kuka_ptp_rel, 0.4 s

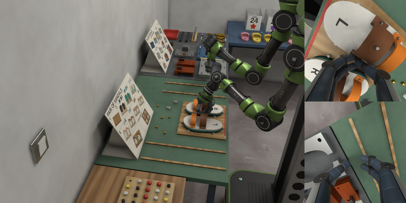R joints 24 9 109 -42 -108 -113, 439 -457 121, 0 1 -100, 31 95 0, 22, tips 0 -20 145, 12 19 147, -12 20 147. L joints -41 6 103 -37 -93 -117, 454 -14 63, 0 0 -100, 87 49 0, 0, tips 0 7 144, 12 -7 146, -12 -5 145. Torso joints 638. Base. Camera 452 1485 1139, 16 -81 -56, -98 -20 0

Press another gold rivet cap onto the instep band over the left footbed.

R: PTP_REL {A1 -10.81, A2 -0.72, A3 -0.96, A4 0.21, A5 0.98, A6 1.39}
R: GRIP(22.4)
L: PTP_REL {A1 -0.33, A2 0.70, A3 1.51, A4 -0.20, A5 -1.89, A6 -1.07}
L: GRIP(25.1)
L: SET_thumb({thumb_x 0.0, thumb_y 8.8, thumb_z 0.9})
L: SET_index({index_x 0.0, index_y -8.4, index_z 0.8})
L: SET_middle({middle_x 0.0, middle_y -7.1, middle_z 0.6})
